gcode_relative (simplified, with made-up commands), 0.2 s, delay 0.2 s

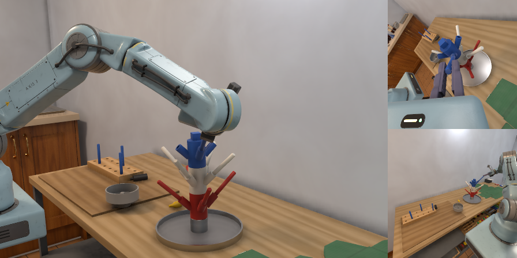R 518 -382 324, 53 76 -38, 68 -65 -34, 10. Base. Camera -105 -1153 521, 58 79 -20, 80 -60 -3

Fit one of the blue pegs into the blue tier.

G91 G1 X5.9 Y11.6 Z-7.3 A-0.3 B0.3 C-0.1 S0.0
